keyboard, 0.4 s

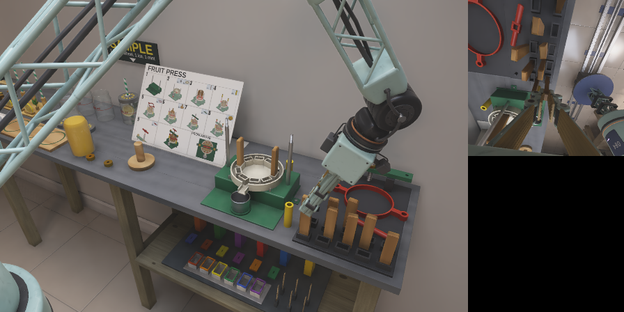R 181 618 688, -33 93 18, -48 0 -88, 11. Camera 737, -1 56 83, 100 2 0

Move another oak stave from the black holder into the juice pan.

> a1 r17 w1 x3
